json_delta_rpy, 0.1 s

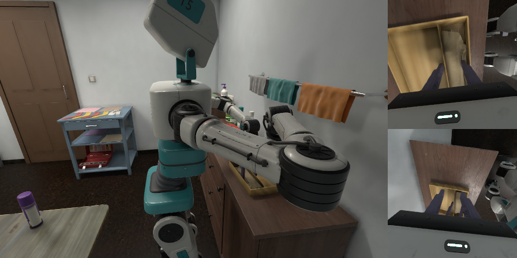R 389 -166 190, 26 28 -92, -97 7 -25, 52. L 386 34 35, 0 -7 -100, -100 -5 0, 58. Base. Camera -10 -725 588, 14 93 -35, 99 -15 -2

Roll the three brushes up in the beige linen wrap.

{"left": {"position": {"x": -0.5, "y": 7.3, "z": 1.2}}}
